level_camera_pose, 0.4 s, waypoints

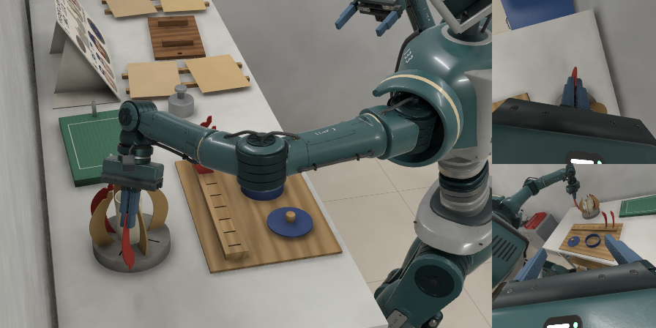R 298 814 1748, -59 34 -73, -72 19 67, 110. L -203 988 1205, -10 91 -41, -97 1 25, 3. Base. Camera 1161, 2 57 82, 100 -3 0
R575703687441534427428519567110 L449747551490591459403501525003 B500500500

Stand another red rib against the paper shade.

L442748568489591459404500527000 B500501500
